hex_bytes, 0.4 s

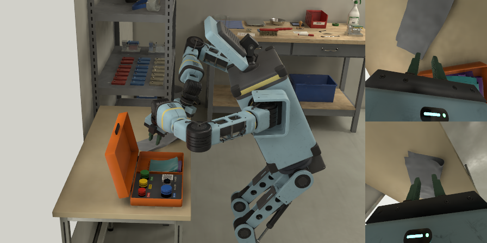R -5 983 2115, -35 94 -3, 83 29 -48, 29. L -105 984 1945, -15 94 32, 82 30 -49, 30. Base. Camera 1052, 1 41 91, 100 -3 0

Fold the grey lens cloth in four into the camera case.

7EF66F84E697697593BBB8A983C7DC7DD80252DBB1800800800
